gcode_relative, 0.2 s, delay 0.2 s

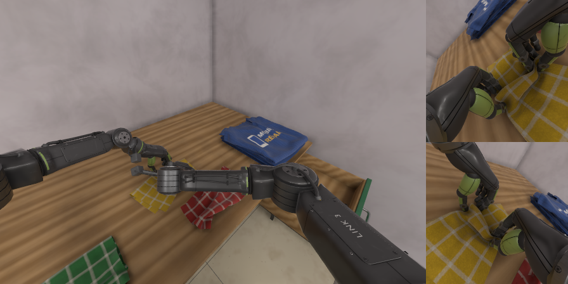R 528 143 798, 17 17 -97, 98 -15 14, 0, tips 16 35 125, 21 50 125, 7 51 125, -12 47 122, -27 49 109. L 599 217 795, 0 -2 -100, -62 79 -1, 28, tips 15 -24 124, 21 -67 125, 4 -66 125, -13 -65 122, -28 -70 110. Base. Head 0 36. Camera 109 2 1295, 81 0 -59, 0 -100 0

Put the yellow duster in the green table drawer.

T1 G91 G1 X0.0 Y0.0 Z0.0 A0.0 B0.0 C0.0 S0.2
T2 G91 G1 X0.0 Y0.0 Z0.0 A0.0 B0.0 C0.0 S14.1
T2 M100 (thumb) 0.0 -2.5 0.1
T2 M100 (index) 0.0 3.2 -0.1
T2 M100 (middle) 0.0 3.2 0.0
T2 M100 (ring) 0.0 3.7 0.0
T2 M100 (little) 0.1 3.5 0.0
